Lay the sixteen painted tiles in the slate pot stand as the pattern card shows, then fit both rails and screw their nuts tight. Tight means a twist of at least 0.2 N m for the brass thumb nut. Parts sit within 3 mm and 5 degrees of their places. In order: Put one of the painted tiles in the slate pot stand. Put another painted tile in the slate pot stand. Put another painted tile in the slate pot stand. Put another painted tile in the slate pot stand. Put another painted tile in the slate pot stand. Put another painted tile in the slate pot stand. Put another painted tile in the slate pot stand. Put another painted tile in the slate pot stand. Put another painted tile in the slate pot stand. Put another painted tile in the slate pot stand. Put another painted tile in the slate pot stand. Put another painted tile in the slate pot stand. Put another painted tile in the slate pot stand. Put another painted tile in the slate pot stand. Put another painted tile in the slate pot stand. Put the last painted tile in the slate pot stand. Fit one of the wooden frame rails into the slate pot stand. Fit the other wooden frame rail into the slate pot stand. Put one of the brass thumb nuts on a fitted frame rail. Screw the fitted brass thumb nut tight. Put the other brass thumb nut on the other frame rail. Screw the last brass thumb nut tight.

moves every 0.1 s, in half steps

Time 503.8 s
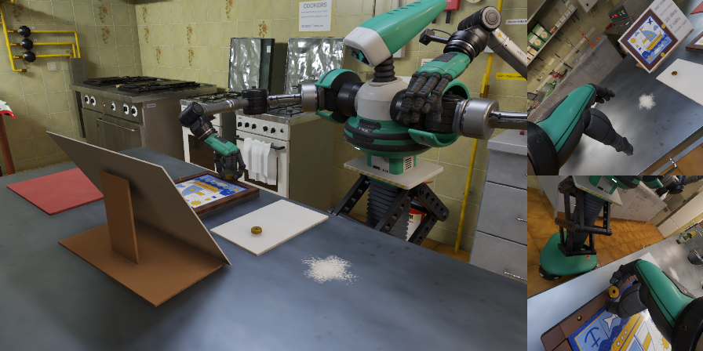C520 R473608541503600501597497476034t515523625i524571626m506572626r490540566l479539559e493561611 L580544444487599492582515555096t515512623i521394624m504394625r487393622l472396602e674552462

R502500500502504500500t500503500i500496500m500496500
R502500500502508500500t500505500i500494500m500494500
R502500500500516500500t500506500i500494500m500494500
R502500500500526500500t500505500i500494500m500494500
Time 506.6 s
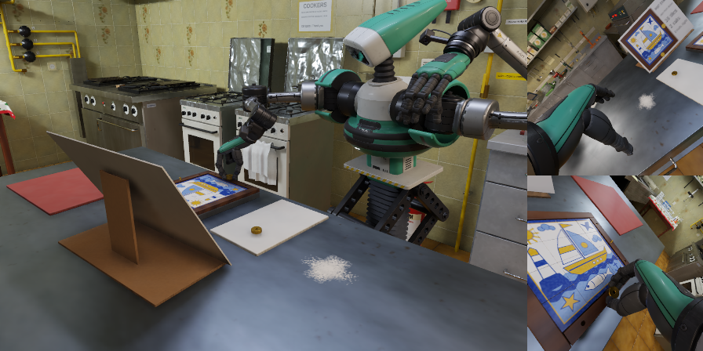C520 R474608540497600502407497536018t516530624i524562625m506565626r490543556l478542551e493559615 L580544443488599492582515555096t515512623i521394624m504394625r487393622l472396602e674552462

R502500504500488500500t500499500i500501500
R502500504500478500500t500498500i500501500m500502500
R502500502502458500500i500502499
R502500502502434500500t499496500i500503500m500504500e510490563
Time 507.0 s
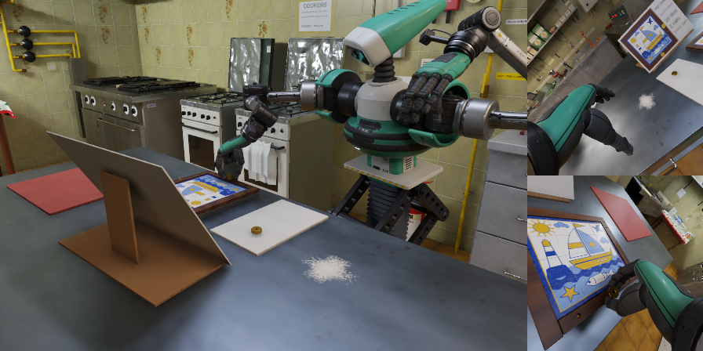C520 R474608540497600502401497514022t517529624i525564625m506567626r490543556l478542551e494559620 L580544443487599492582515555096t515512623i521394624m504394625r487393622l472396602e674552462

R500500504500412500500t498492500i500509499m500505499r500498504l501498503
R500502504500394498500t497491500i499508500r500499504l500499503
R500500502500386500500t498496500i499505500r500498507l500499504e536496597
R500498502498388500500i499500500l500499502
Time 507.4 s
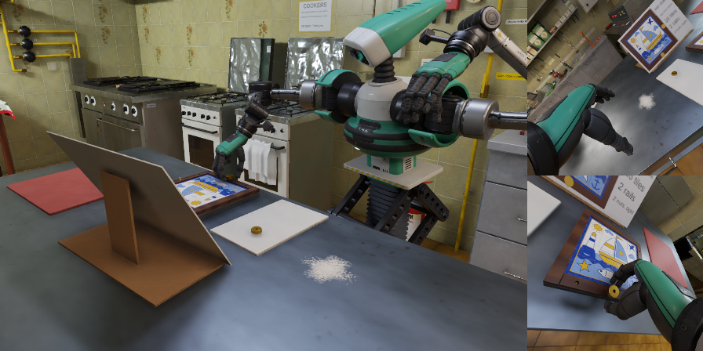C520 R474609541498600501419500442036t515521624i524572625m506572625r490541562l478541555e498557639 L580544444487599492582515555096t515512623i521394624m504394625r487393622l472396602e674552462

R500496502498396500500t500501500i500499500r500500504l501498504
R500496502498404500500t500501500r500500502l501499504
R496496500496408500500r500500502
R496498500496410500500
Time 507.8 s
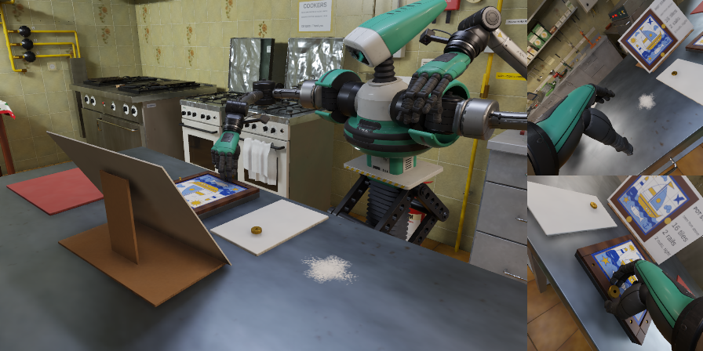C520 R474609541500600501476501403035t515522624i524571625m506572625r490541565l479539559e502558646 L580544443487599492582515555096t515512623i521394624m504394625r487393622l472396602e674552462

R496498500496410500500r500500501l500500501
R496498500498404500500e479506456
R500500500500392498500
R506500500500384498500t498502500i502498500
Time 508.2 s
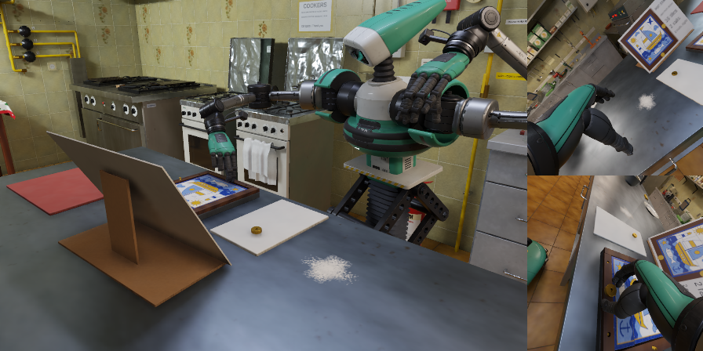C520 R472609541501600500546499411041t526520625i518579626m506572625r490541566l478539559e498560637 L580544443488599492582515555096t515512623i521394624m504394625r487393622l472396602e674551462

R510500503500380498500t493509498i504493499m500497499r500500499l500500499
R512500505500384498500t487521496i506486498m500491498r500500497l501500497e475502390
R514500507502394498500t482533491i507479496m501485495e485494397
R504498502502426500500t497530488i500484496m500486495r500500497l501501497
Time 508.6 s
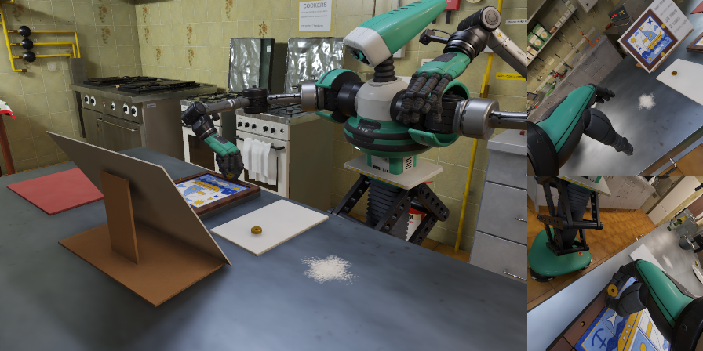C520 R473609542503600501594498467018t519532623i523566624m506563623r490541563l479539557e493561616 L580544444487599491582515555096t515512623i521394624m504394625r487393622l472396602e674552462

R502498496502464500500t495489502i501505502m501508503r500500502l500500502
R502498496t494487502i501507502m501511503r500500502l500500502
Rt493485502i501507502m501512503r500499503l500499503
Rt495489501i501503500m500504501r500500502
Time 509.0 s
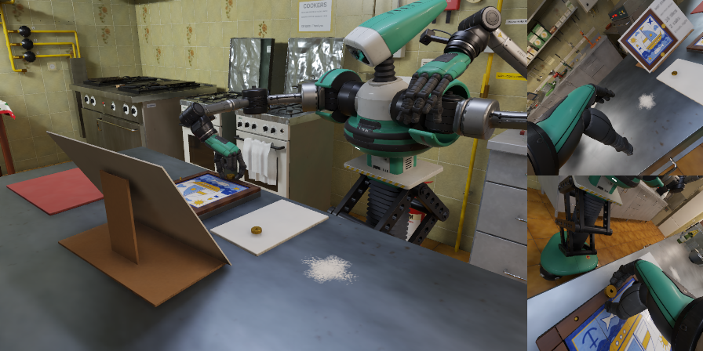C520 R474608541503600502597498476039t514519625i524573626m507574626r490540565l479539559e493561611 L581544443487599492582515555096t515512623i521394624m504394625r487393622l472396602e674551462

Rt500499500i500499500m500499500l500500501
Rt502504499i500498499
Rm500498499
Rt501503500m500498499
R502500504498500500500
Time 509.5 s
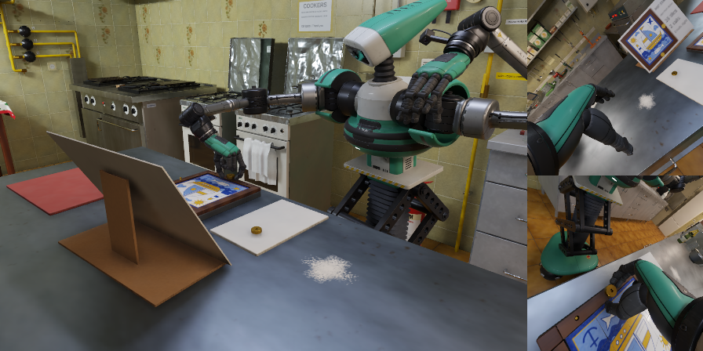C520 R474608541502600502597498476035t515522624i524571625m507571625r490540566l479539560e493561611 L580544443487599492582515555096t515512623i521394624m504394625r487393622l472396602e674551462

R501500508m499500500
R499498508
R500498504m500501500
hold
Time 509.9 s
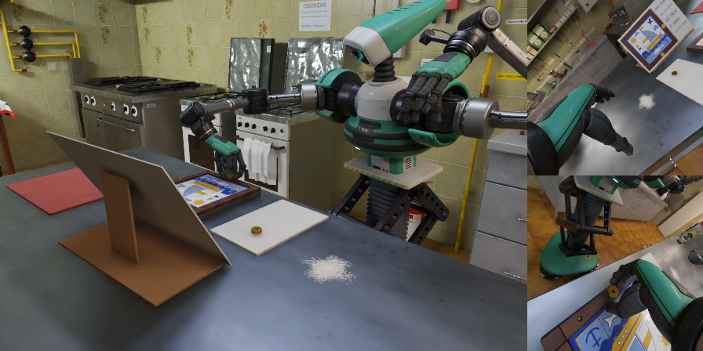C520 R474608542503600501597498476034t515522624i524571625m506571625r490540566l479539560e493561612 L580544444487599492582515555096t515512623i521394624m504394625r487393622l472396602e674551462

hold
R500500500500502500500t500503500i500498500m500498500
R500500500500508500500t500505500i500493500m500492500
R500500502500516500500t500505500i500491500m500490500
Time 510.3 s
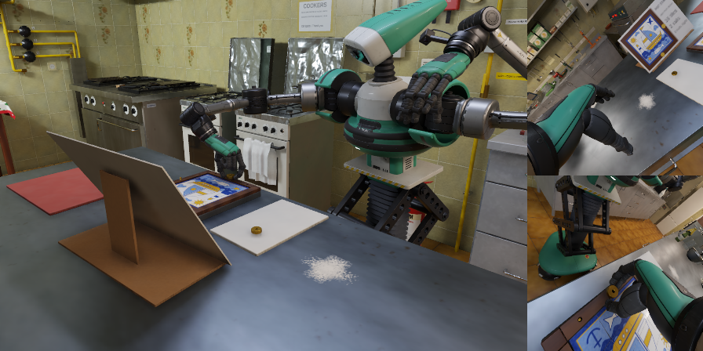C520 R474608542503600501596498472027t514525625i524567625m506567625r490540566l479539560e493561613 L580544443487599492582515555096t515512623i521394624m504394625r487393622l472396602e674551462

R502500502500526500500t500505500i500496500m500496500
R502500504500548500500t501506500i500501500m500501500
R502500504500572500500t503507500e511498577
R502500504498594500500t505507499i499497500m500497500
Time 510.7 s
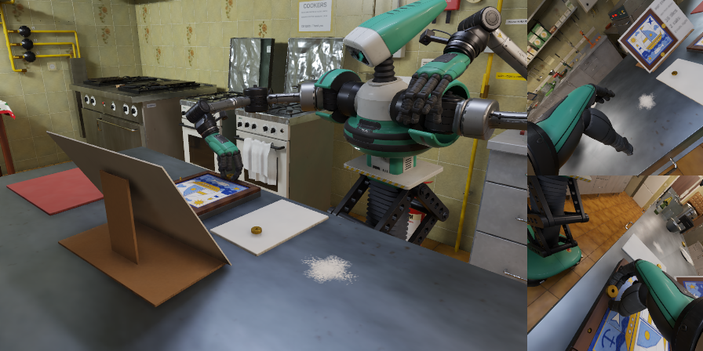C520 R474609542502600500582499442025t508526625i524567625m506566625r490540566l479539560e494561623 L580544443488599492582515555096t515512623i521394624m504394625r487393622l472396602e674552462

R506500506498608500500t508518495i498490498m500491497r500500498l500500498
R508500507498608498500t512529489i498484495m499485494r500500497
R506500504498604498500t511526489i498484494m499487494l501500497e535482579
R508500501498598498500t508520493i498486496m499489496r500500497
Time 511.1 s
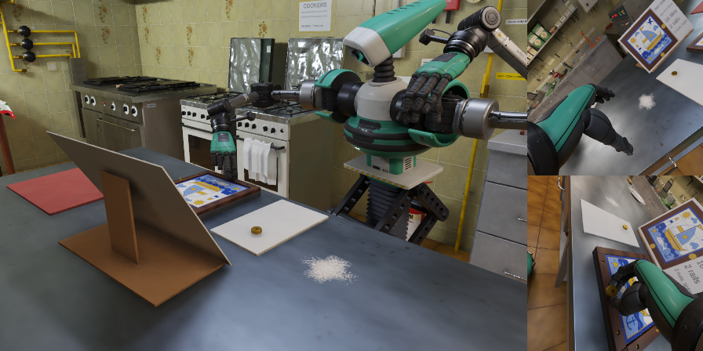C520 R473609542501600499508499400014t508534622i525564625m506562624r490540563l479539557e500559642 L580544443487599492582515555096t515512623i521394624m504394625r487393622l472396602e674552462

R508498499498592500500t509520493r500500497l501501497
R508498499500588500500t509519493
R508500499500586500500t509514496i498491497m501494497r500500497l500500498
R508500497500586500500t508506499i499494498m501497499l500500498
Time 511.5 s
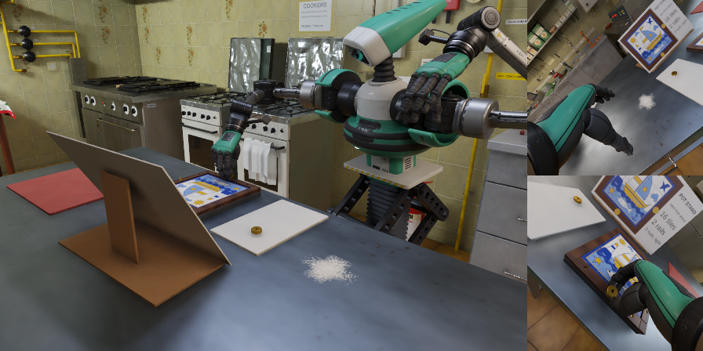C520 R474609543499600499446499416015t508533623i524564626m506562625r490540560l479540554e503557648 L580544444488599492582515555096t515512623i521394624m504394625r487393622l472396602e674551462

R508500495500594500500r500501497l500500498
R507500492500606500500t507508498l500501498
R505498492500614500500t506511497i498493498m500495498r500501498l500501498
R503500490502616500500t507513497i498492498m500494498r499501498e459502391
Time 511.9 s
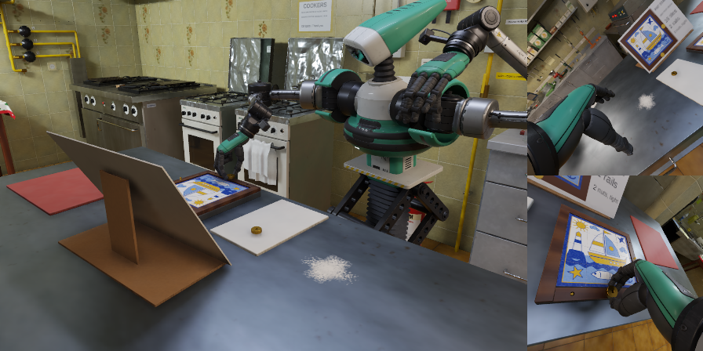C520 R474609543499600499402499480016t508532623i524564625m506562625r490541557l479541552e498558637 L580544444488599491582515555096t515512623i521394624m504394625r487393622l472396602e674551462

R503498492502606502500t507516495i498491497m500493497l500501499e467500392
R500498494502592502500t508518495i499491497r499501499e478504404
R500498494502564502500t508517495r500501499
R500498494502528500500
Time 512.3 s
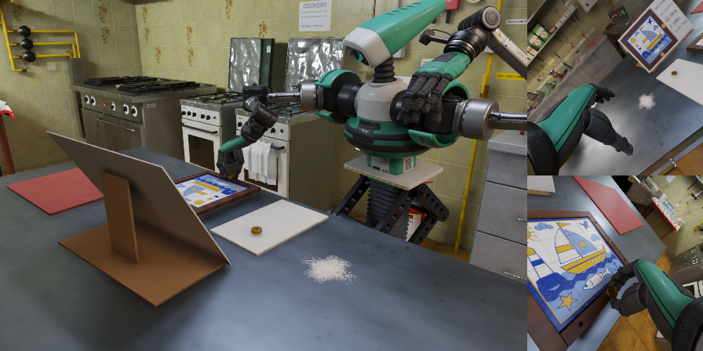C520 R474608543497600502407497536015t507533623i524563625m507562624r490542556l478542551e493559619 L580544444488599492582515555096t515512623i521394624m504394625r487393622l472396602e674552462

R498498494500506500500
hold
Rt508514496i498492498
Rt504507499i499496499m500497499
R498496494500496500500t500499500i500501500m500501500
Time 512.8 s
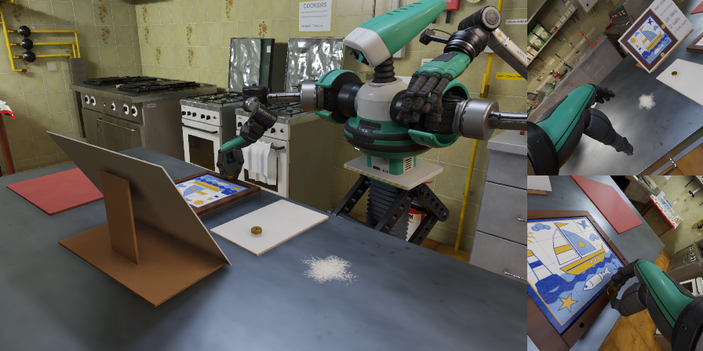C520 R474608542497600502407497536016t506532623i524563625m507562625r490543556l478542551e493559618 L580544444487599492582515555096t515512623i521394624m504394625r487393622l472396602e674552462

R498496494500488500500
R500498494500480500500t501499500i500502500m500502500
R500498498500462500500t501499500i500502500m500501500
R500498500498438502500t501497500i500504500m500502500
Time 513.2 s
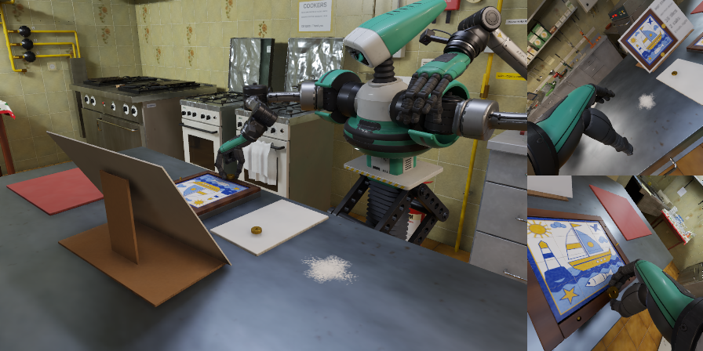C520 R474608542498600501401497515021t506529623i524565625m507565625r490543556l478542551e494559622 L580544443487599492582515555096t515512623i521394624m504394625r487393622l472396602e674552462

R500498502498414500500t505492501i500506500m500506500r500498503l500499501e522490586
R500500502500396500500t508492501m500507500r500498506l501498505
R502498502500390500500t507495501m500505500r500499505l500499504
R502502504498392500500r500500503l500499503
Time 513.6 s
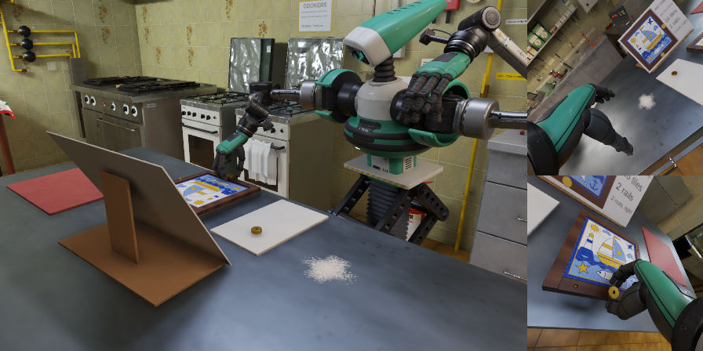C520 R474609542499600500418499443035t513522624i524571625m507572625r490541561l478540555e499558640 L580544444487599492582515555096t515512623i521394624m504394625r487393622l472396602e674551462

R500500502498396500500r500500502l500500502
R498500502498404500500t501501500r500500502e518496531
R496498502498410500500r500500502l501500502
R496496502498412500500r500500502
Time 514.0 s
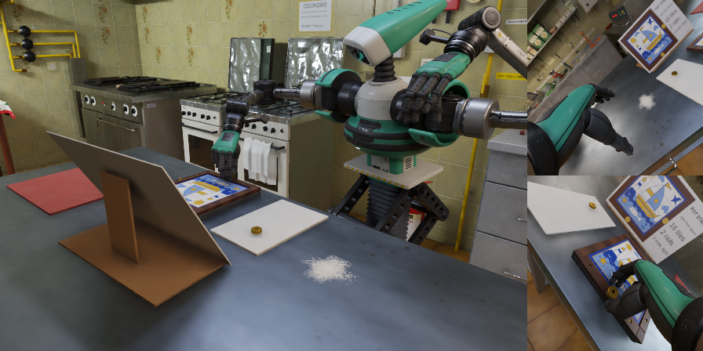C520 R474609542499600500475499403034t514522624i524571625m507572625r490541563l479540557e503558647 L580544443487599492582515555096t515512623i521394624m504394625r487393622l472396602e674551462

R498500500498410498500r500500502l500500502
R498500500498406498500i499500500r500500502
R498500500500396498500e470510436
R498500500500388500500l501500501
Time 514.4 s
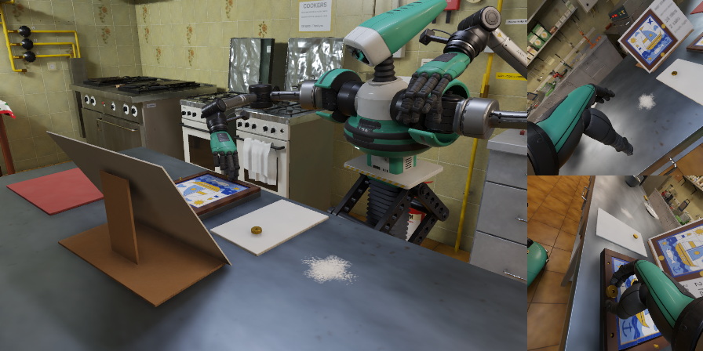C520 R474609543501600499537499407034t515523624i524571625m507572625r490541565l478540559e499560639 L580544444487599492582515555096t515512623i521394624m504394625r487393622l472396602e674551462

R500500498500384500500
R500500498500390498500e473502392
R500500498502404498500l500499500
R500500500502430498500t500499500
